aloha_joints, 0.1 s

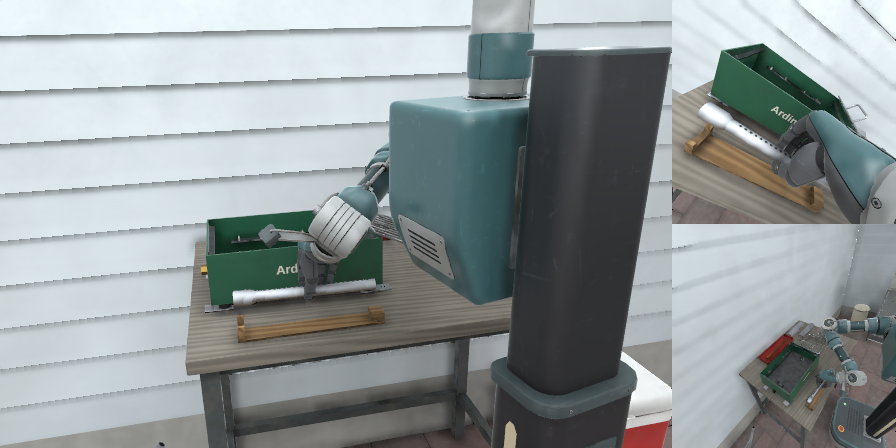R joints 82 -8 -109 120 39 -115 140, 353 151 862, 24 5 -97, 95 -21 23, 14, tips 16 31 124, 21 60 126, 4 60 125, -12 59 121, -28 57 109. Torso joints 644. Base. Camera -483 444 1284, 87 -37 -32, -40 -92 -3
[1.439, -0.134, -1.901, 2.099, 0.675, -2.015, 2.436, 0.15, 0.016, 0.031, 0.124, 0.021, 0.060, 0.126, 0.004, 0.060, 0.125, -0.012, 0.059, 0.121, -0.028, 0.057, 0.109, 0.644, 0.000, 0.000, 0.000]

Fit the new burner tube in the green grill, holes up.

[1.449, -0.136, -1.893, 2.102, 0.688, -2.017, 2.438, 0.00, 0.017, 0.050, 0.117, 0.020, 0.049, 0.122, 0.004, 0.057, 0.123, -0.012, 0.056, 0.121, -0.028, 0.057, 0.109, 0.644, 0.000, 0.000, 0.000]
